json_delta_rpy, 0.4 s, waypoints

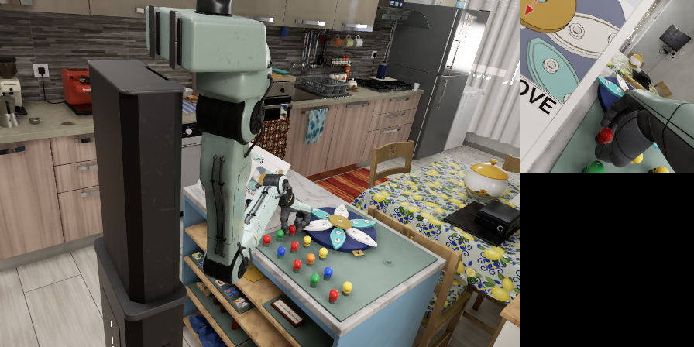R 524 225 41, 5 0 -100, 100 5 5, 33, tips 20 30 149, 31 82 150, 8 81 150, -14 48 80. Base. Camera -307 -632 812, 55 72 -43, 82 -56 11

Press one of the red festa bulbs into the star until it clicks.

{"arm": {"position": {"x": 0.0, "y": -0.9, "z": -3.5}, "rotation": {"roll": 0.0, "pitch": 0.1, "yaw": 0.0}, "thumb": {"thumb_x": 0.5, "thumb_y": 0.5, "thumb_z": -0.3}, "index": {"index_x": 0.0, "index_y": 0.1, "index_z": 0.2}, "middle": {"middle_x": 0.0, "middle_y": 1.0, "middle_z": 0.3}, "ring": {"ring_x": 0.2, "ring_y": 0.0, "ring_z": 0.0}}, "base": {"forward": 0.3, "left": 0.0, "turn_left": 0.0}}
